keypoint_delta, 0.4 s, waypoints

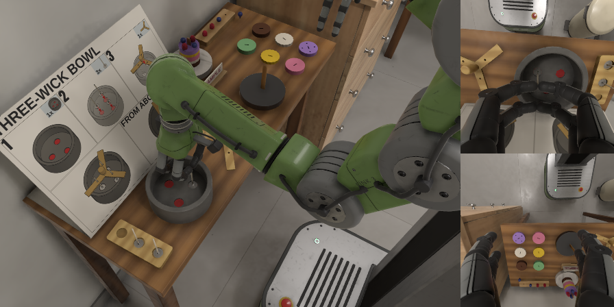R 270 576 819, 0 100 0, -51 0 -86, 126, tips 18 -74 147, 18 74 147, -18 74 147, -18 -74 147. L -89 711 463, 0 100 0, -48 0 -88, 0, tips 18 8 131, 18 -7 131, -18 -7 131, -18 7 131. Base. Camera 793, 1 82 57, 100 -1 0

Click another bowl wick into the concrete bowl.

R500500499500500501500500501 L470460470494500489506500511t500507500i500492500m500492500r500508500 B500500500
